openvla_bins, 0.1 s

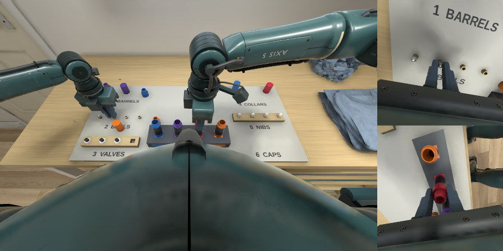R 34 -12 436, 0 55 84, -4 84 -54, 28. L -297 -42 554, 0 53 85, 100 -1 0, 10. Base. Head 0 57. Camera 479, 0 -54 -84

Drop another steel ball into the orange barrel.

128 127 128 130 145 154 1 128 128 128 128 128 128 0 128 128 128 128 128
